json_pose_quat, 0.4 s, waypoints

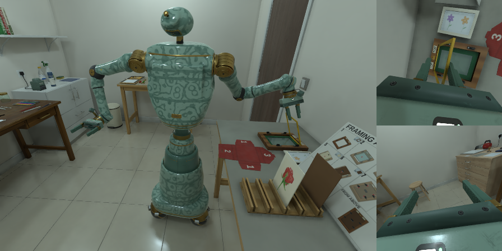R 283 -541 70, 99 -14 -7, -14 -99 -1, 110. L 23 675 175, 27 34 -90, 15 -94 -30, 40. Base. Camera 1053 225 573, -88 -15 -45, -18 98 2
{"right": {"position": [0.283, -0.541, 0.070], "rotation": [0.045, 0.729, -0.057, 0.681], "gripper": 0.110}, "left": {"position": [0.023, 0.675, 0.175], "rotation": [0.164, -0.974, -0.053, -0.148], "gripper": 0.040}, "base": [0.000, 0.000, 0.000]}

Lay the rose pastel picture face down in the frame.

{"left": {"position": [0.039, 0.575, 0.066], "rotation": [0.162, -0.973, -0.054, -0.152]}}
